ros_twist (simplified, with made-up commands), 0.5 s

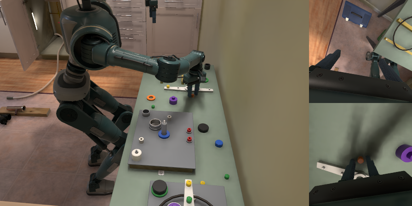R 513 -149 19, 0 0 -100, -94 -34 0, 31. L 387 402 250, 0 0 -100, 0 -100 0, 110. Base. Camera 145 -1172 741, 13 80 -59, 99 -16 0

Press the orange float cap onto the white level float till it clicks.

right_twist: {linear: {x: 0.000, y: 0.001, z: -0.006}, angular: {x: 0.00, y: 0.00, z: 0.00}}
right_gripper: {position: 0.000}
left_twist: {linear: {x: 0.000, y: 0.000, z: 0.000}, angular: {x: 0.00, y: 0.00, z: 0.00}}
left_gripper: {position: 0.110}
cmd_vel: {linear: {x: 0.000, y: 0.000}, angular: {z: 0.000}}
